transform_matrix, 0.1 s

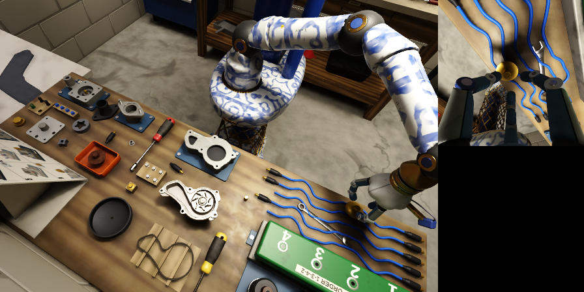R 370 508 79, 0 0 -100, 51 -86 0, 39, tips 0 -27 147, 23 14 147, -24 14 146. Base. Camera 753 231 671, -50 -22 -84, -47 88 5
matrix: 0.862 0.507 0.000 0.370 0.507 -0.862 -0.003 0.508 -0.001 0.002 -1.000 0.079; gripper: 0.039; thumb: 0.000 -0.027 0.147; index: 0.023 0.014 0.147; middle: -0.024 0.014 0.146
base: 0.000 0.000 0.000

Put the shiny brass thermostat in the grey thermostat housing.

matrix: 0.862 0.507 0.000 0.367 0.507 -0.862 -0.002 0.510 -0.001 0.002 -1.000 0.064; gripper: 0.036; thumb: 0.000 -0.024 0.147; index: 0.021 0.013 0.147; middle: -0.022 0.013 0.146
